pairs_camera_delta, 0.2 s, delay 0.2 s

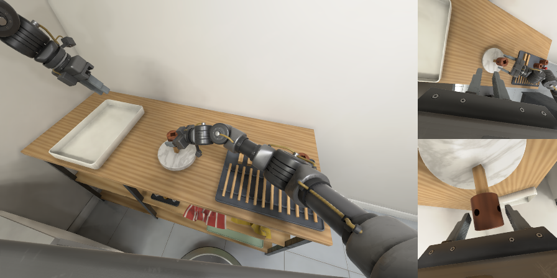R -165 -6 770, -70 4 71, -51 66 -55, 76. L -376 -172 578, 38 39 84, 91 0 -42, 24. Base. Camera 727, 0 -64 -77

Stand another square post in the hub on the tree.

R: position x=+12 y=-6 z=-18 rotation rx=+0.0 ry=+0.0 rz=+0.0 | L: position x=+0 y=+0 z=+0 | base forward=+0 left=+0 turn_left=+0.0
